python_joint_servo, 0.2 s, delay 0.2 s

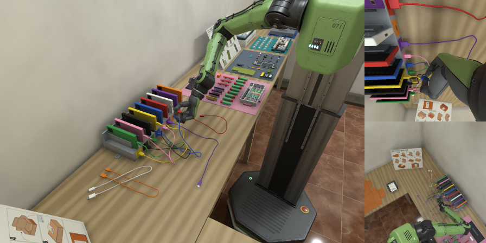R joints -42 60 112 -29 -94, 374 -447 129, 92 -35 -17, -7 28 -96, 2, tips 18 35 106, 18 58 107, 7 46 62, -10 43 55. Torso joints 824. Base. Camera 978 149 789, -58 -52 -63, -66 75 -2
arm.servo_j([-0.735, 1.046, 1.951, -0.502, -1.646])
arm.gripper.move(0.002)
arm.move_thumb(0.018, 0.035, 0.106)
arm.move_index(0.018, 0.058, 0.107)
arm.move_middle(0.007, 0.046, 0.062)
arm.move_ring(-0.010, 0.043, 0.055)
torso.move(0.824)
base.move(0.000, 0.000, 0.000)

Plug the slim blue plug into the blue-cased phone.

arm.servo_j([-0.784, 1.151, 1.899, -0.438, -1.799])
arm.gripper.move(0.000)
arm.move_thumb(0.018, 0.040, 0.104)
arm.move_index(0.019, 0.053, 0.103)
arm.move_middle(0.007, 0.045, 0.061)
